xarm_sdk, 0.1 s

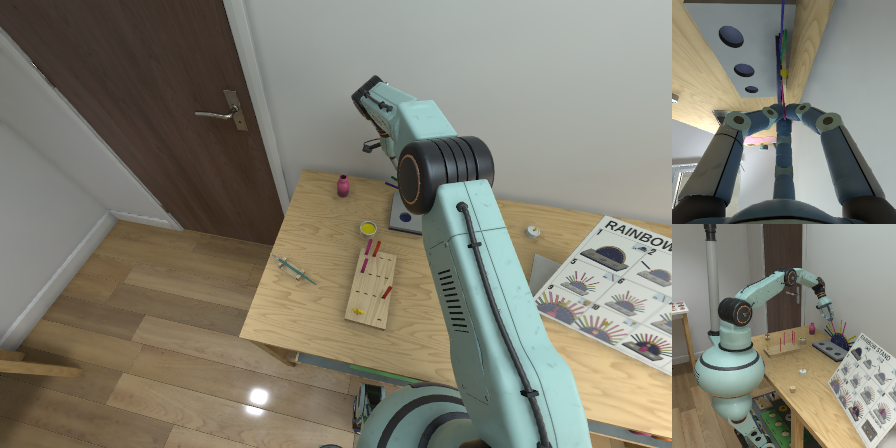R 653 125 183, 8 -56 -82, 86 -38 34, 0, tips 0 -8 147, 7 5 147, -7 4 146. Base. Head 12 57. Camera 37 225 756, 53 11 -84, 21 -98 0
arm.set_servo_cartesian([653.5, 124.9, 182.6, 157.3, 27.0, 55.2])
arm.set_gripper_position(3)
arm.move_thumb(0.0, -7.7, 146.8)
arm.move_index(7.1, 4.9, 147.3)
arm.move_middle(-7.3, 4.2, 146.4)
base.move(0.0, 0.0, 0.0)
head.move(12.1, 57.0)

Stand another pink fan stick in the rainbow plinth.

arm.set_servo_cartesian([655.9, 119.2, 175.1, 157.3, 26.9, 55.2])
arm.set_gripper_position(0)
arm.move_thumb(0.0, -3.9, 145.0)
arm.move_index(3.8, 0.9, 144.3)
arm.move_middle(-5.2, 2.3, 145.3)
base.move(0.0, 0.1, 0.0)
head.move(12.0, 56.9)
